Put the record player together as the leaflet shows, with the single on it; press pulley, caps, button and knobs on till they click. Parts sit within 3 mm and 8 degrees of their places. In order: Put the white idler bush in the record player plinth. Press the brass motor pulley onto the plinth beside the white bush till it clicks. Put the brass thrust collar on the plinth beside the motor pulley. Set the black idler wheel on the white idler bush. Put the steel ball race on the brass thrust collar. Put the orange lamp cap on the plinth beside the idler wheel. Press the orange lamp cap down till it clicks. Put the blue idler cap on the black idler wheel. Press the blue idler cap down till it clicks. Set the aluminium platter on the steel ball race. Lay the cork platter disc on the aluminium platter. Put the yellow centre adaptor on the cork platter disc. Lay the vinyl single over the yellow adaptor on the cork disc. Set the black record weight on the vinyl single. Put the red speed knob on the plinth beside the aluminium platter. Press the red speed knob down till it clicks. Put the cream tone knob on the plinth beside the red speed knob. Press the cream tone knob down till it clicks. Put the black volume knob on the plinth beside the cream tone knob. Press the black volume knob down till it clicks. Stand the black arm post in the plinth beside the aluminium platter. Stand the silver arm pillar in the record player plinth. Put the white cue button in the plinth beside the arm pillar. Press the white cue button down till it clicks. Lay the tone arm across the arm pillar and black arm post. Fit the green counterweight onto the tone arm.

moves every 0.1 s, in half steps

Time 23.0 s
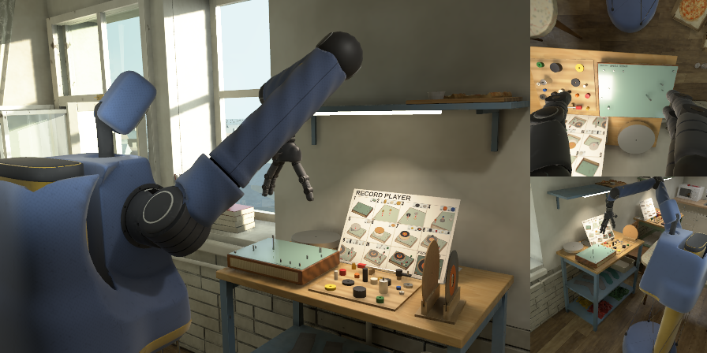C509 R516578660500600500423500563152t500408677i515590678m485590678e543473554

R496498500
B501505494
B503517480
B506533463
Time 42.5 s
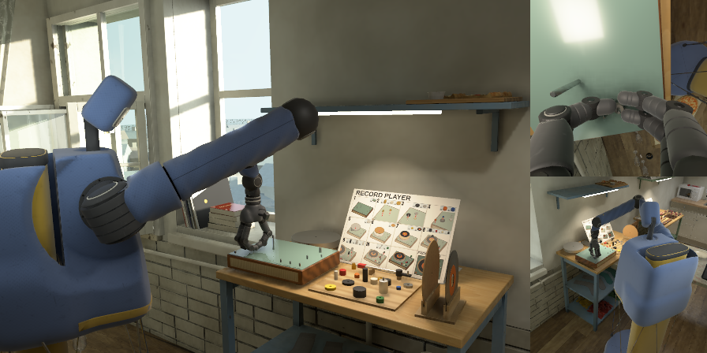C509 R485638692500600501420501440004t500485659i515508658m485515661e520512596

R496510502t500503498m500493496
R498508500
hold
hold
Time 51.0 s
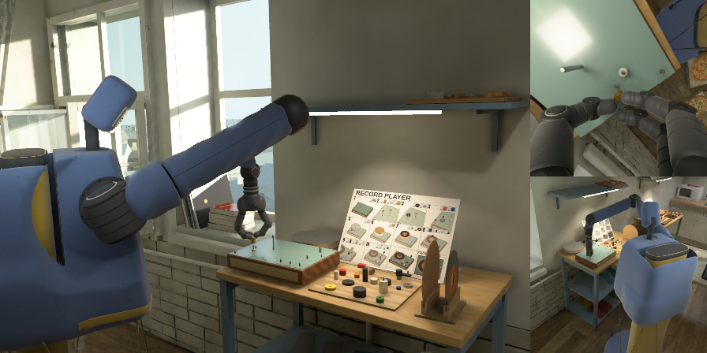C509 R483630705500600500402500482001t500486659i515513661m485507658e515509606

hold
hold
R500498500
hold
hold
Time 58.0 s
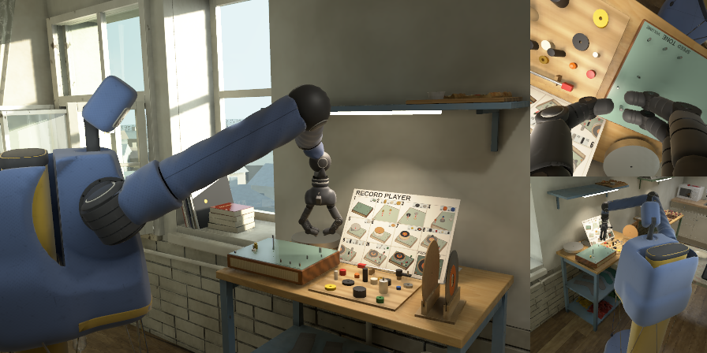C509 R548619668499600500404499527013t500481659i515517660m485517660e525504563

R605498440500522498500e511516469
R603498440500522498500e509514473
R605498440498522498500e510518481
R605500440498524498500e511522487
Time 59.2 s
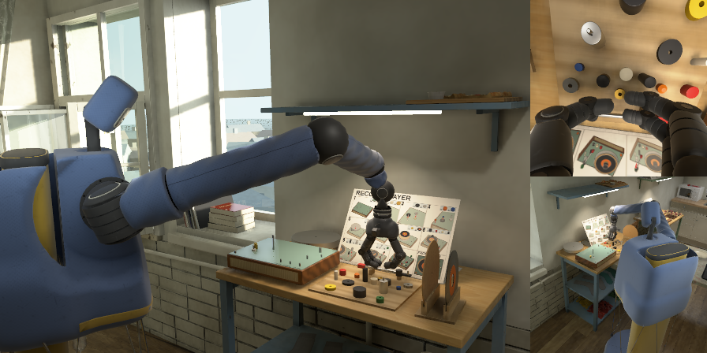C509 R594643642499600500418500557013t500481659i515517660m485517660e534525555

hold
hold
hold
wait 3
R496494502
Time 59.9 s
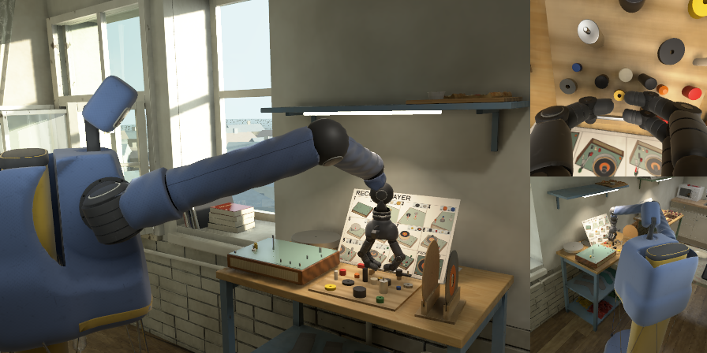C509 R594643642500600500418500557013t500481659i515517660m485517660e534525555

hold
hold
hold
R498500500t500498500i500502500m500503500
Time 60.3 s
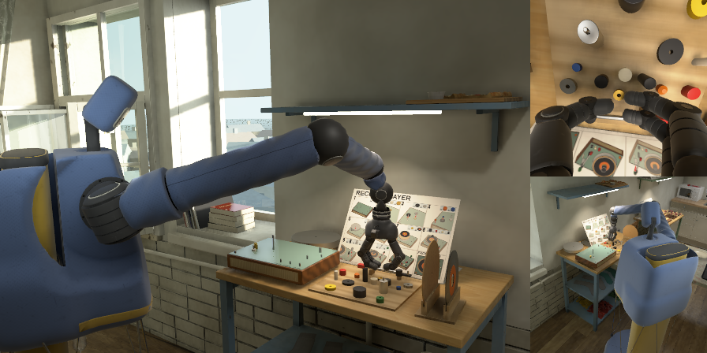C509 R593643642500600500418500557013t500481659i515517660m485517660e534525555

R498504500
R498508500m500502500
R498508502
R498508502
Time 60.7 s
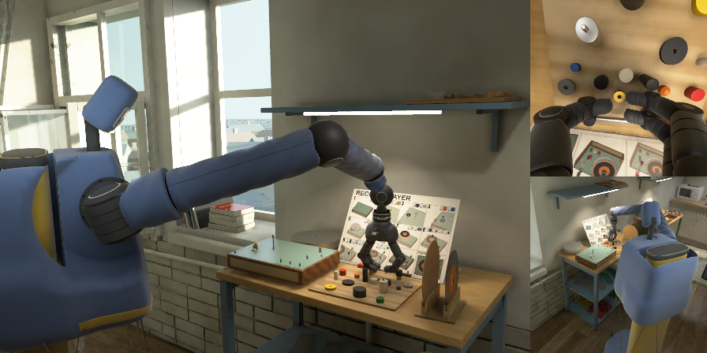C509 R594645642500600500418500557017t500479659i515519660m485519660e534526555

R498508502
R498510500
R498510500
R498508500
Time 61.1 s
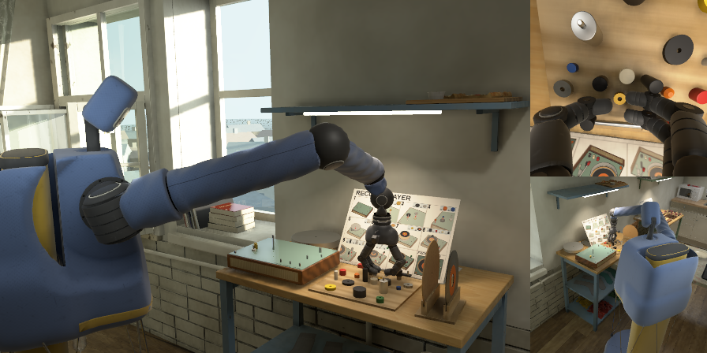C509 R594648642500600500418500557017t500479659i515519660m485519660e535528555

R498506500
R498508500
R496508502
R496508502
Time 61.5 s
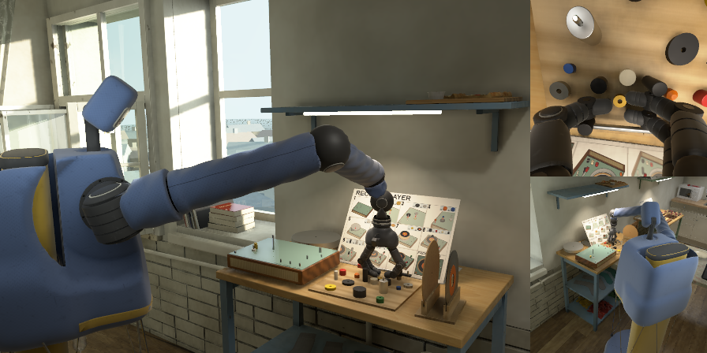C509 R594650642500600500418500557017t500479659i515519660m485519660e535529555

R498508502
R498510500
hold
R498504502
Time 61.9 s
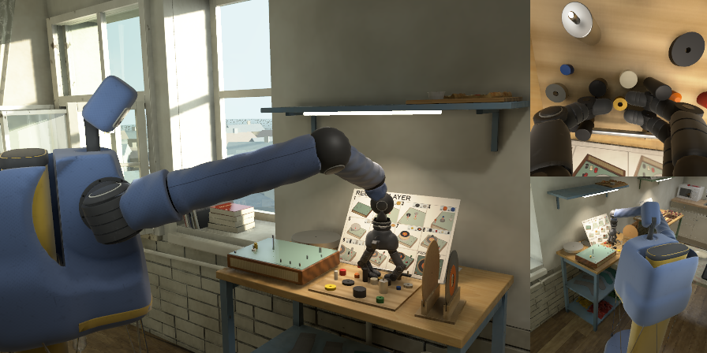C509 R594652642500600500418500557017t500479659i515519660m485519660e536531555

hold
hold
Rt500506500i500495500m500496501
hold
Ri500495500m500495501
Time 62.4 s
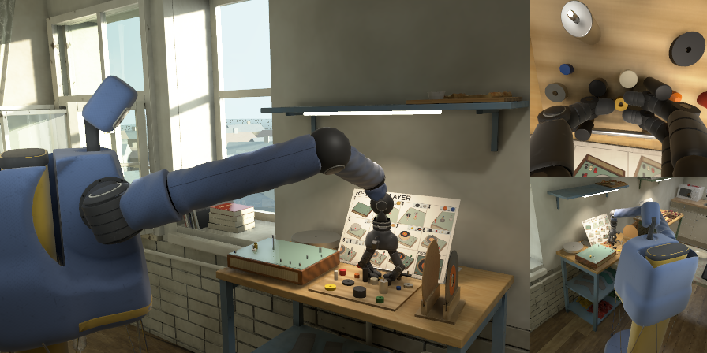C509 R594652642500600500417500556010t500484659i515516661m485516661e536531555

Rt500499500i500494500m500495500
Rt500500499i500498499m500499499
Rt500503498i500497498m500498498
Rt500506496i500497497m500497497
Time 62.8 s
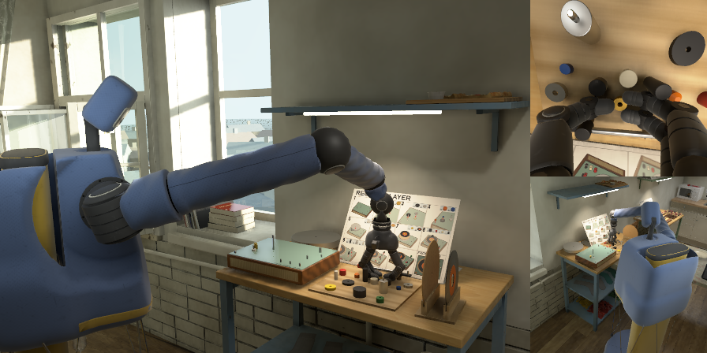C509 R594652642500600500418500557009t500483659i515515661m485514660e536531555

Rt500507496i500496497
R498490502i500494497m500496498
R498466502t500504498i500494497m500498500
R498434502i500494497m500499500e490466503
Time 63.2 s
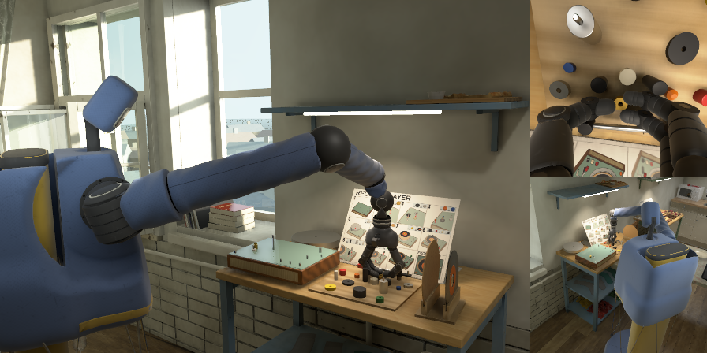C509 R594648643500600500418500557008t500484658i515516661m485513659e535529555

R496400502e484448502
R487380505e481442504
R468380519e479442508
R444396535500498500500t500505498i500493496e478444514
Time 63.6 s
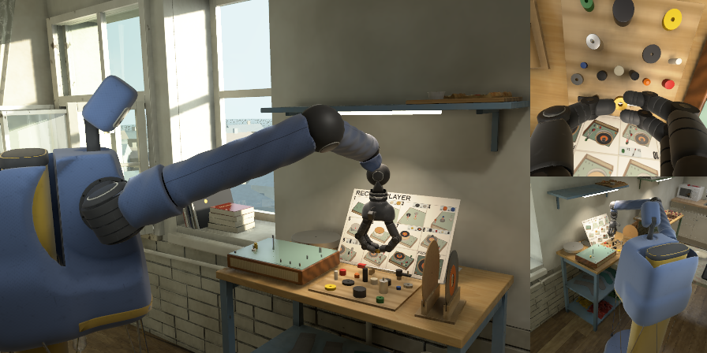C509 R590625645500600501418500557008t500484658i515516661m485513659e531516554

R418432554498492500500m500498500
R397464566498490502500i500492496e481460532
R388488573500490502500e482464538
R386494571500490502500e486476537
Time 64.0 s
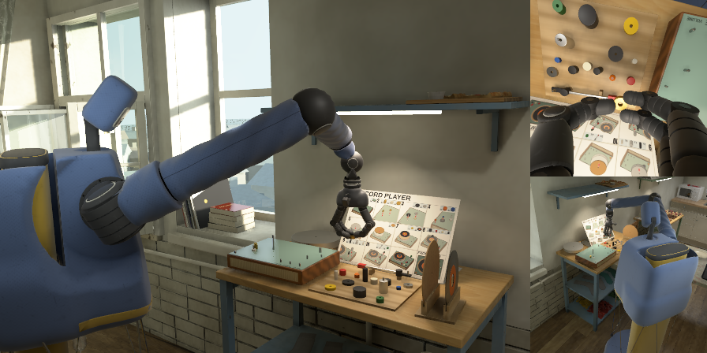C509 R569618658501600500414501551008t500484659i515516661m485513660e526506558

R384498571500490502500e492492539
R386498571500492502500e494498544
R386498573500492502500e493498548
R386498573502490500500e491498551
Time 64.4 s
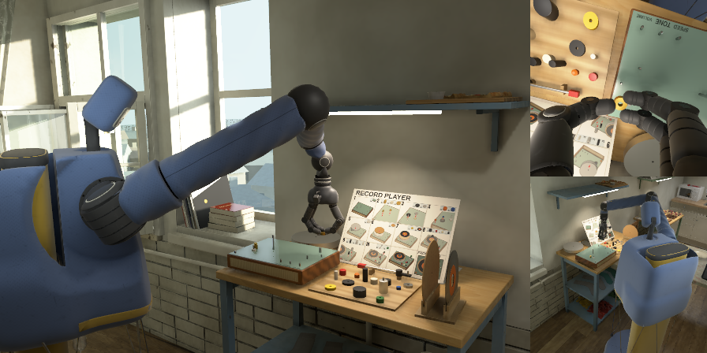C509 R545618673500600500411501545008t500484659i515516661m485513660e524503567

R386498573502490500500m500499499e490500555
R386498571500490502500e488502561
R386496573500490502500t500504498i500493496m500501500e485502567
R386500571500490502500e483502569
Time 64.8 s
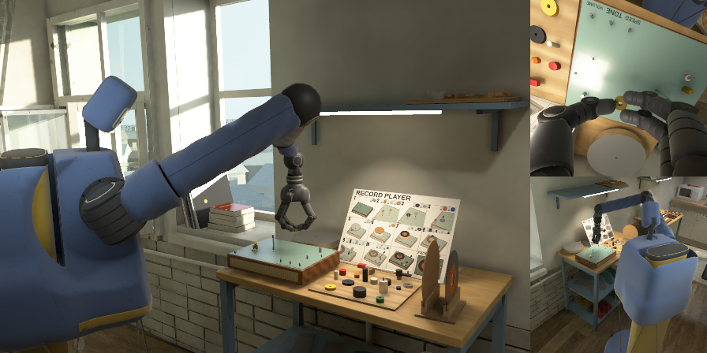C509 R521618688501600500408501539008t500484659i515516661m485513659e520502580

R393502567502490502500e483504567
R403508561502490500500
R431516543i500493495
R457520526
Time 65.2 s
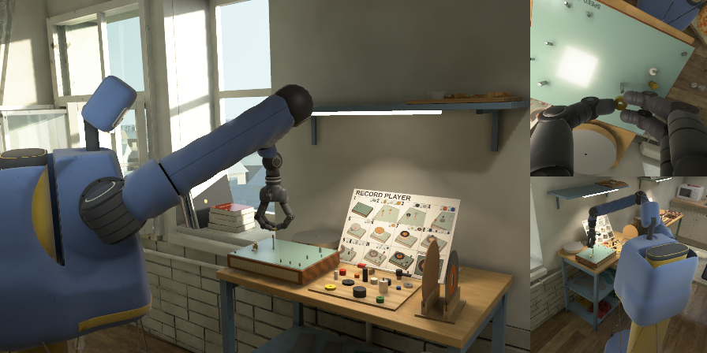C509 R504621699501600500406501534008t500484659i515516661m485513659e517502593

R481514510500500502500
hold
hold
hold
hold
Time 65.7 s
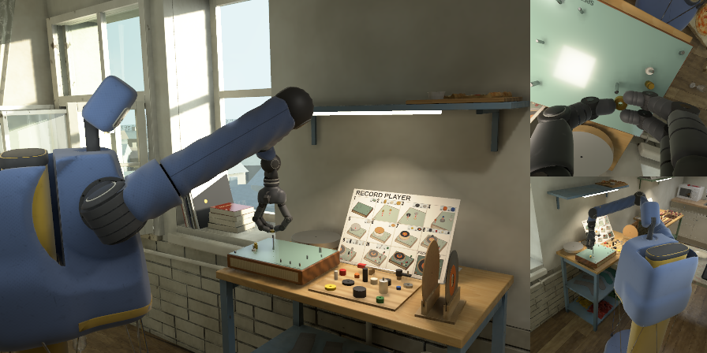C509 R503622699500600500406500534008t500484659i515516661m485513659e517504595

R498498496
R499500490
R499500488
R499500490
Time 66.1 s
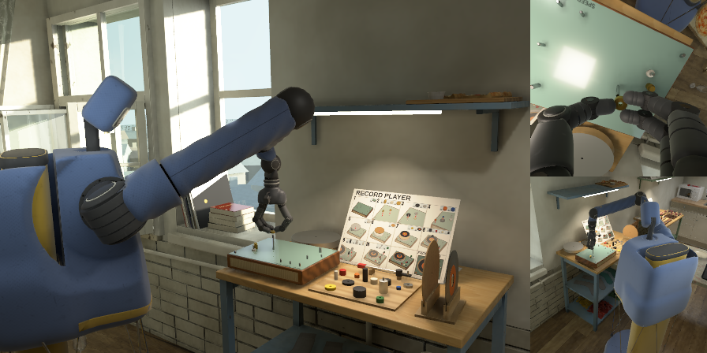C509 R503623698500600500406500534008t500484659i515516661m485513659e518504593

R499498490
R499500490
R499502494
R498504498
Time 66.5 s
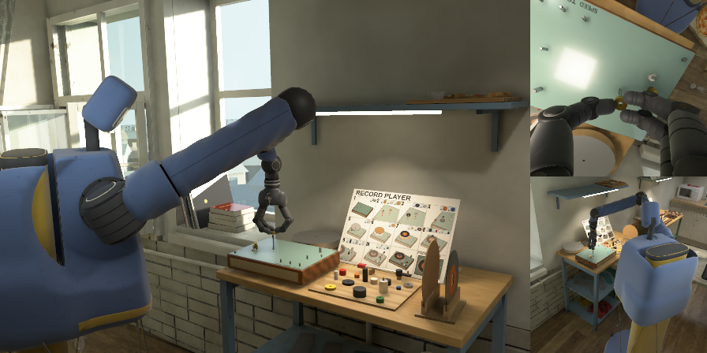C509 R503623696500600500406500534008t500484659i515516661m485513659e518504592

R498504502
R496506502
R496508500
R496508500
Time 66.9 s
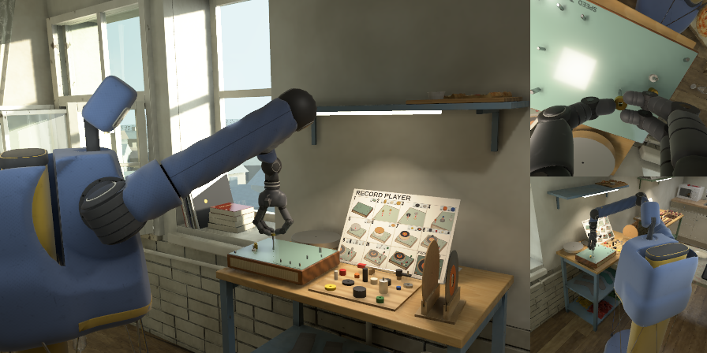C509 R503625695500600500406500534008t500484659i515516661m485513659e519505592

R498508502
R498510502
R498510502
R498510502
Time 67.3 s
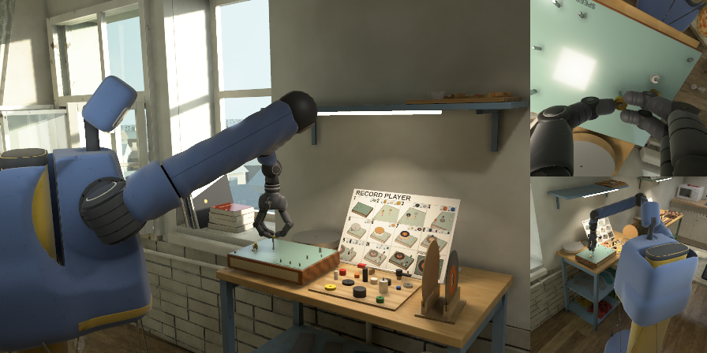C509 R503627695500600500406500534008t500484659i515516661m485513659e519507592

R498508500
R498510500e502504502
R498510502
R496508502
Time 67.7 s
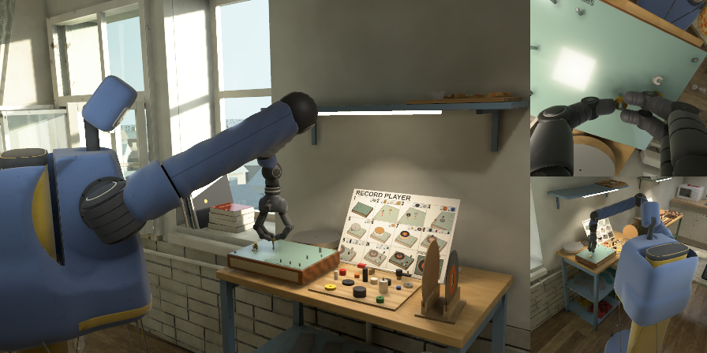C509 R503630695500600500406500533008t500484658i515516661m485514660e520508593

R496508502
R498510502
R498510502
R498510500
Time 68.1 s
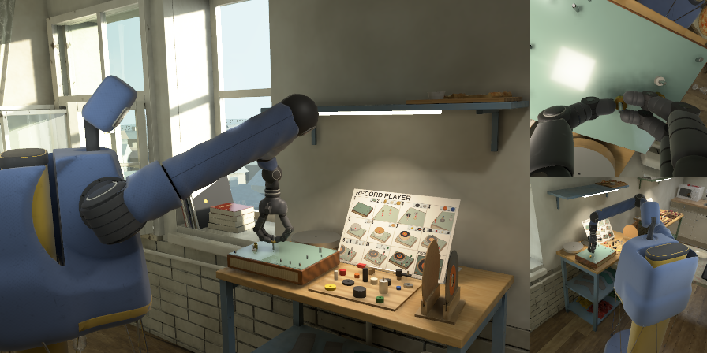C509 R503632695500600500406500534008t500484659i515516661m485514659e520509594

R498510500
R498510502
R496510502
R498510502
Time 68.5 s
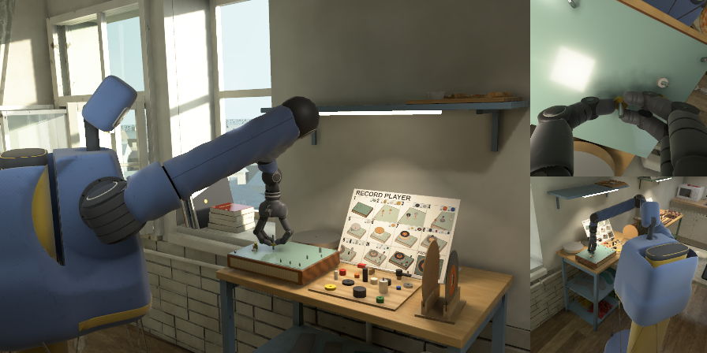C509 R503635695500600500406500534008t500484659i515516661m485514659e521511594

R498510500
R498508500
R498510502
R496510502
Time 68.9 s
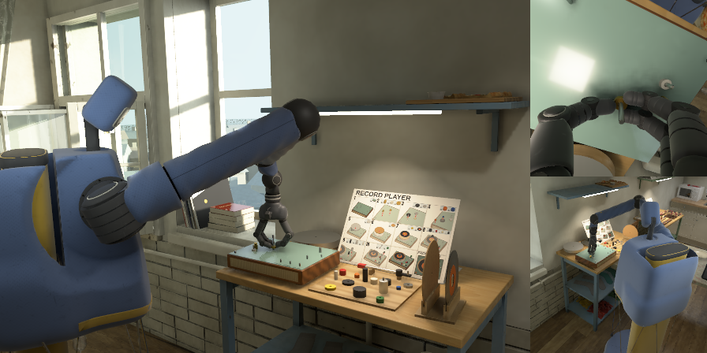C509 R503637695500600500406500534008t500484658i515516661m485514659e521513594

R496510502
R498508502
hold
Ri500492495m500500501
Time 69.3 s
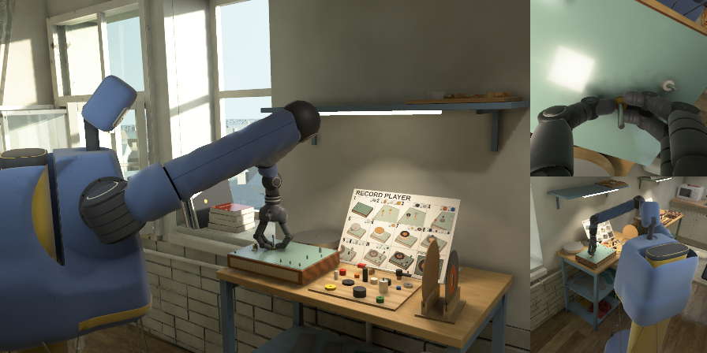C509 R503639696500600500406500534008t500484658i515516660m485514659e522514595

Rm500499501
Rt500505498i500491495
R498498502m500498500
hold
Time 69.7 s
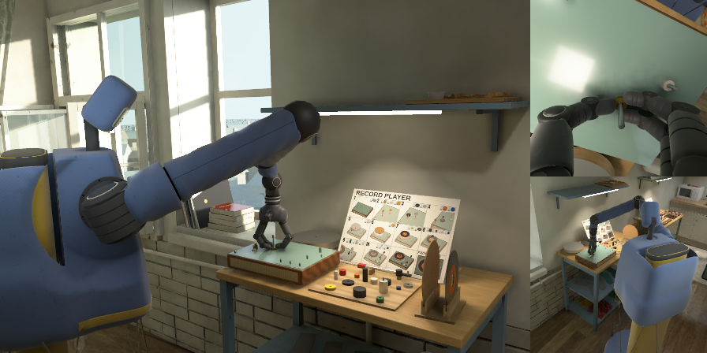C509 R503639695500600500406500534008t500484658i515516660m485514661e522514595

hold
hold
Rt500503499i500494497
Rt500501500i500498499m500499500
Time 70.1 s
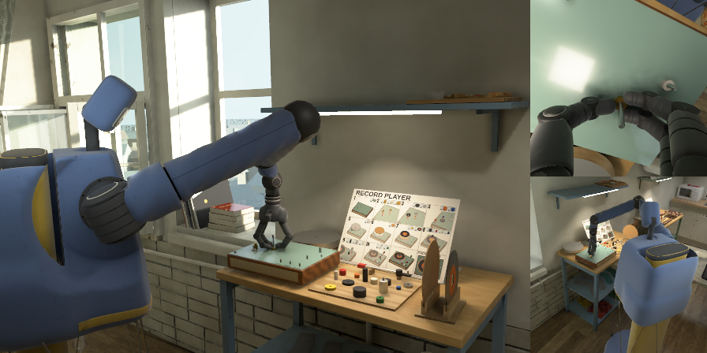C509 R503639696500600500406500534008t500484659i515516660m485514661e522514595

Rt500499500i500501500m500501500
Rt500497500i500503500m500503500
Rt500496500i500504500m500504500
Rt500496500m500504500
Rm500504500
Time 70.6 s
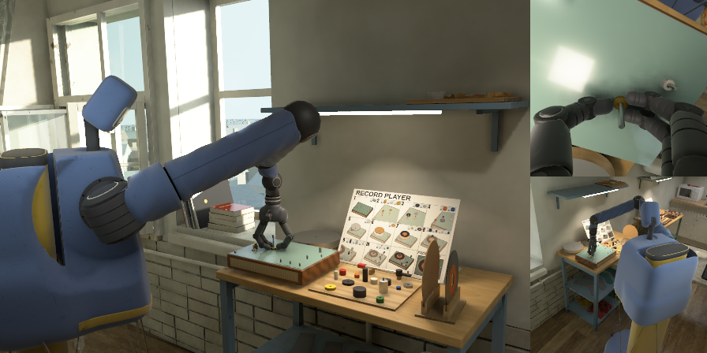C509 R503639696500600500406500534016t500480658i515519660m485518661e522514595

hold
R498492500
R498470500
R498442500
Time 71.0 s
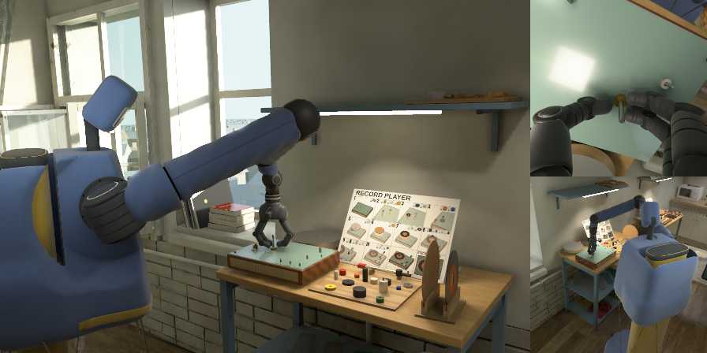C509 R504635696500600500406500534018t500479658i515520660m485520661e521512594

R500412496
R509400487500492500500e481442470
R538430462500466500500e491450451
R565470436500442500500e503468432
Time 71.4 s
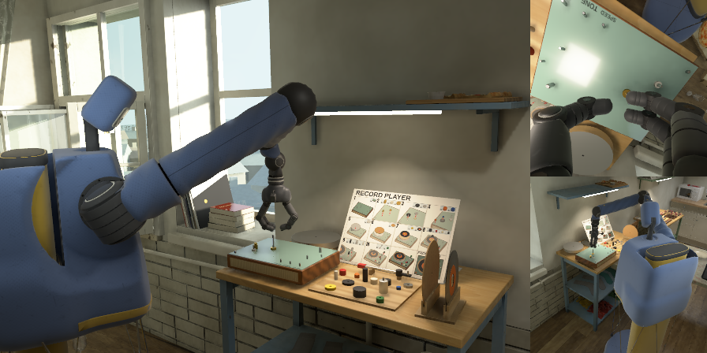C509 R507620692500600500403500524018t500479658i515520660m485520661e518501587

R582496420498432500500e510480425
R585500416498430500500e508482424
R583496418498430500500e506482426
R581496418500430500500e503484430
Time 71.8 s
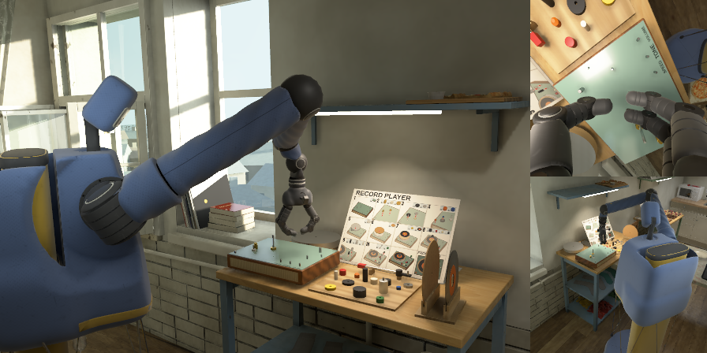C509 R528619672500600500405500468018t500479658i515520660m485520661e520497570

R581496418500430498500e501484434
R583498418500428498500e498486438
R583498418498428498500e496486445
R583498418498430500500e495488449
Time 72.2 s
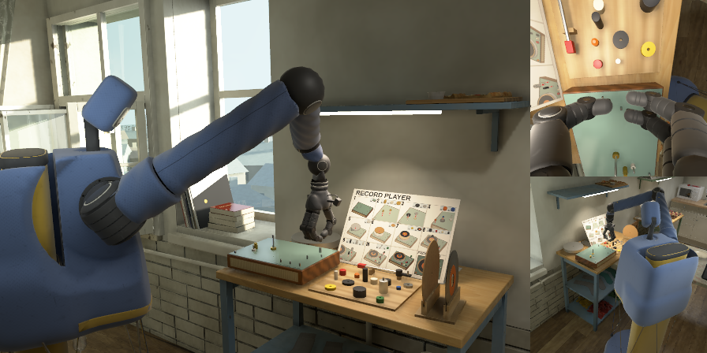C509 R543619657500600500430500429018t500479658i515520660m485520661e519493556

R583496418500430500500e493486453
R580502422500432498500e498498456
R569520431500440498500e521536452
R552548447498454498500e545580452
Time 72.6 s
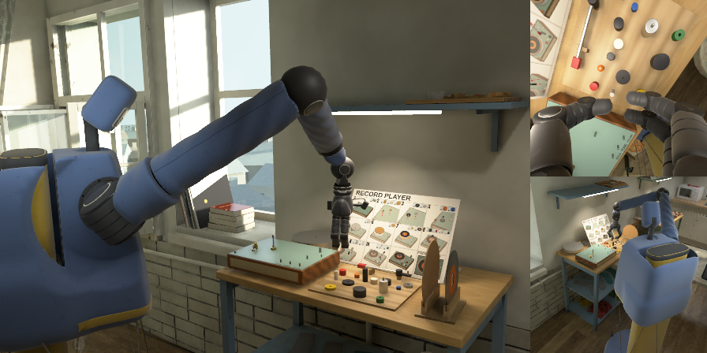C509 R562622639499600501474500403018t500479658i515520660m485520661e520493545

R529582471498474498500e558610466
R509600491e549600489
R496588502e534574505
R491558505e522554502
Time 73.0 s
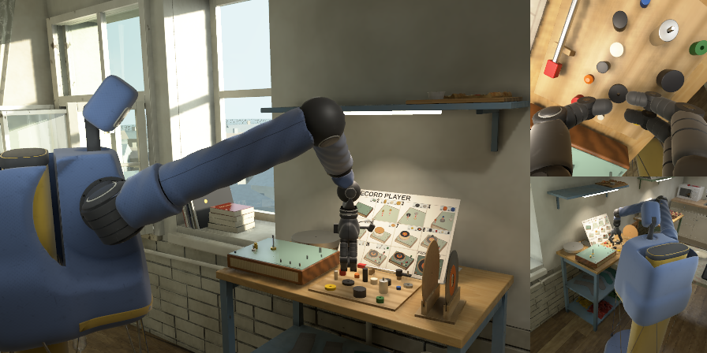C509 R565641637499600500482500402018t500479658i515520660m485520661e529512541

R494526503e514536497
R496506500
hold
hold
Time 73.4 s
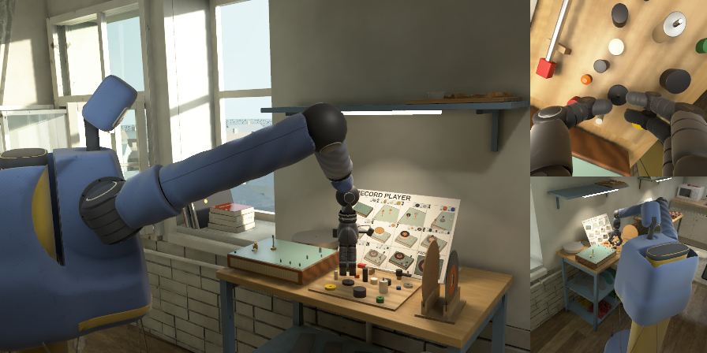C509 R564643637500600500481500402018t500479658i515520660m485520661e531515540

R498502502t500495500i500504499m500504499
R498508502t500488500i500511499m500511499
R496510502t500489501i500510500
R496510500t500493500
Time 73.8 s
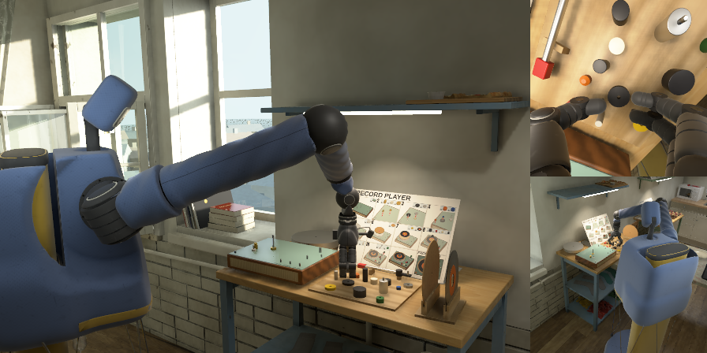C509 R564645637500600500481500402037t500469659i515529660m485529660e531516541

R496510500
R496510500
R496510500i500501500
R498510500
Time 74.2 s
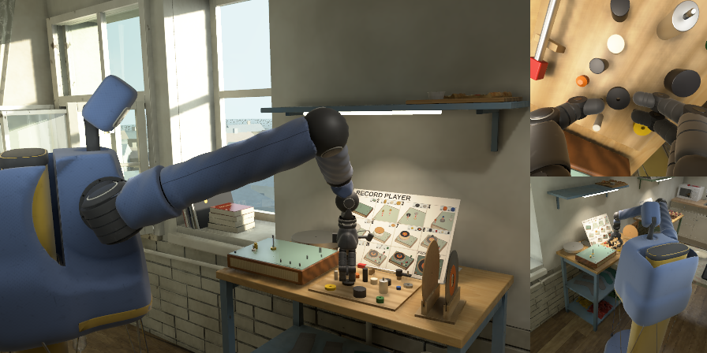C509 R564648637500600500481500402040t500468658i515530660m485531660e532518541

R498518502
R498524502
R496518500
hold
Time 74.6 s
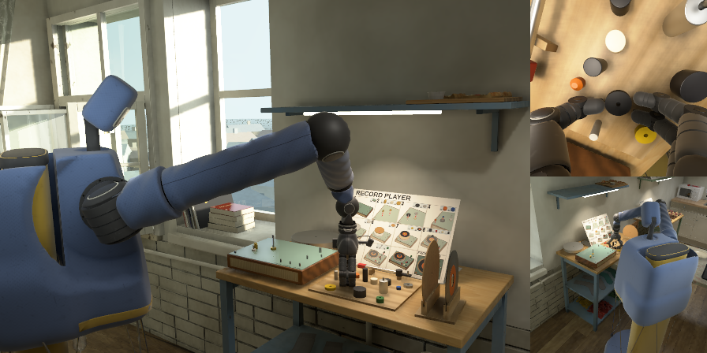C509 R564652637500600500481500402041t500468658i515531660m485531660e533521541

hold
hold
Rt500506500i500495500m500495500
hold
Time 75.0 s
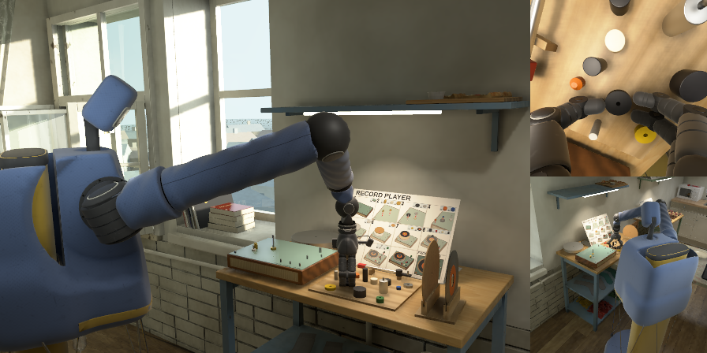C509 R564652637500600500481500402039t500469658i515530660m485530660e533521541

Ri500495500
Rt500498500i500499500m500495500
Rm500499500
R498498502t500501499i500497499m500498499
Rt500505498i500495498m500498499
Rt500503499i500497499
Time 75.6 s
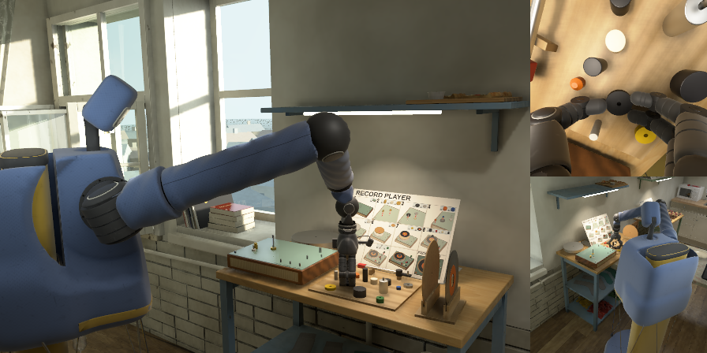C509 R564652637500600500481500402032t500471658i515526660m485525660e533521541

R498484500t500504499i500496499m500497499
R498462500t500504499m500496499
R496432502t500505499i500495499
R491404505t500506498i500494498m500496499e481450494
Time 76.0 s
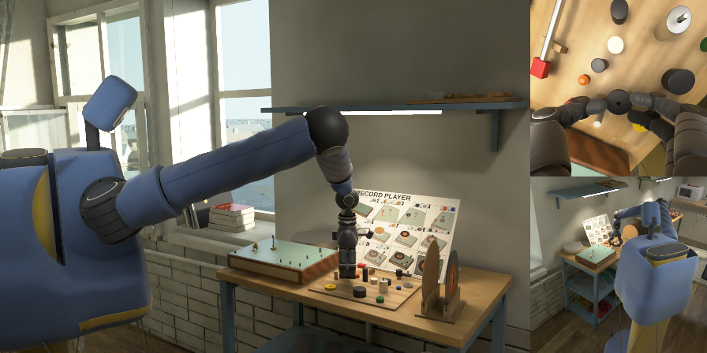C509 R564643637500600500481500402032t500471659i515526660m485524660e531517540

R476394516500496500500t500507498m500495499e476442502
R453400529500488500500t500507497i500493497m500495498e477444512
R429426545498480500500t500508496m500494497
R410456559498472502500
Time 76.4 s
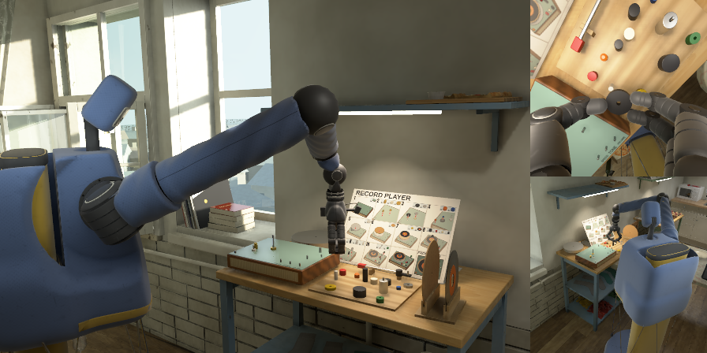C509 R553625644501600500492500400031t500471659i515526660m485524660e526505541

R399484566500468502500t500509496i500492497m500493497
R395494566500466502500
R393496563500468500500e492486557
R393496565500468500500t500508496i500493497m500494497e490484563
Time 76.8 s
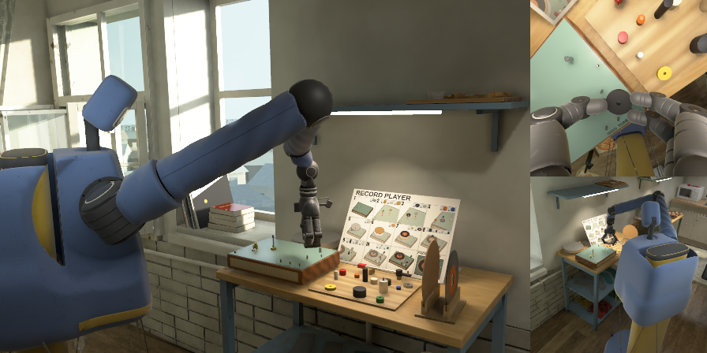C509 R531624657501600500516500401031t500471659i515526660m485524660e524501552

R395496568500468502500t500507497m500495498e489488565
R395498566500470502500t500508496m500494497e489492567
R395498566500470502500t500507497m500495498e489494569
R395498566502468500500i500494498e485494573
